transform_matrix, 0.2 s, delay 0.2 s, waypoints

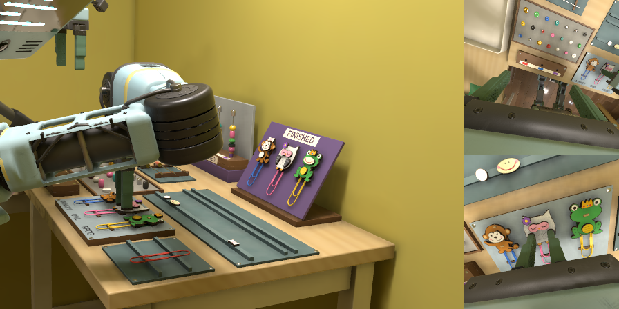R 419 -121 26, 1 1 -100, -13 -99 -1, 22. L 425 193 264, 0 0 -100, 0 -100 0, 110. Base. Camera -38 -1115 346, 57 80 -20, 82 -57 5
right matrix: 0.992 -0.126 0.008 0.419 -0.126 -0.992 0.006 -0.121 0.007 -0.007 -1.000 0.026; gripper: 0.022
left matrix: 1.000 0.002 0.000 0.425 0.002 -1.000 -0.001 0.193 0.000 0.001 -1.000 0.264; gripper: 0.110
base: 0.000 0.000 0.000

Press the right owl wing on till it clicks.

right matrix: 0.992 -0.126 0.004 0.418 -0.126 -0.992 0.005 -0.121 0.003 -0.006 -1.000 0.013
